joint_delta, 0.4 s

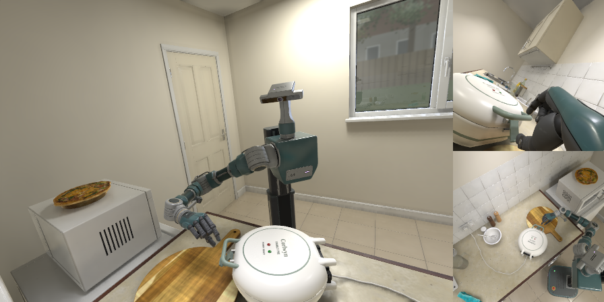R joints 130 130 -119 105 143 -57 -69, 365 -433 137, 57 46 -68, 61 33 72, 24, tips 15 20 124, 15 73 125, 6 44 74, -10 40 66, -21 39 59. Torso joints 689. Camera 970 -439 586, -96 14 -25, 18 97 -14

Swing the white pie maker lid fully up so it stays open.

R585509461465522398343499t500500500i500501500m500500500r500500499l500500500
